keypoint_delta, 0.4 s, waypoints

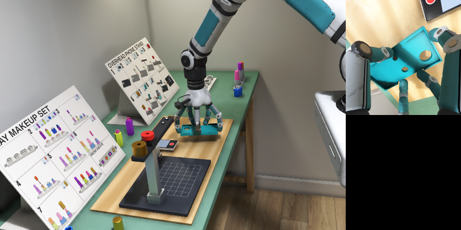R 35 609 1220, 0 100 0, 11 0 99, 57, tips 0 -41 145, 71 -23 146, 20 28 146, -20 28 146, -71 -23 147. Base. Camera 670, -4 42 91, 100 10 0

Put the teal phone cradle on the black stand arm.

R472428436498501520502500484t500508498i477507501m491486494r509486494l523507501 B500500500
